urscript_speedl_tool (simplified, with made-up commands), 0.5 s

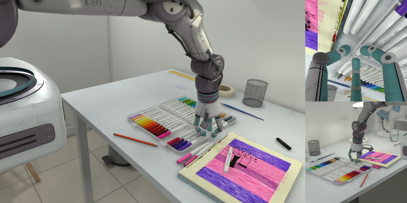R 191 379 600, 19 97 14, -67 2 75, 19, tips 0 -17 123, 13 7 122, -15 9 123. Camera 404, 2 43 90, 100 -4 0

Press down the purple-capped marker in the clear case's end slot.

speedl(in_tool([-0.009, -0.001, -0.046, -0.01, 0.06, 0.00]), a=5)
rq_move(109)
set_thumb([0.000, -0.047, 0.000])
set_index([0.043, 0.026, -0.002])
set_middle([-0.041, 0.023, 0.000])
